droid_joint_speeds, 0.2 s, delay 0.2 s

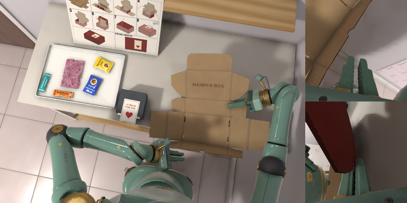R joints 54 24 -15 53 145 -144 20, 534 -218 915, -26 82 -51, 65 -24 -72, 2. L joints 59 38 -87 137 54 -51 47, 285 -44 918, 7 -80 -59, -93 -26 25, 9. Torso joints 311. Base. Camera 273 60 1923, 21 5 -98, 18 -98 -1

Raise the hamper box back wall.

[-0.36, -0.03, 0.42, 0.16, -0.18, 0.11, -1.24, 1.00, -0.07, 0.04, -0.04, -0.11, 0.05, -0.03, 0.10, 0.90, 0.003, 0.000, 0.000, 0.00]
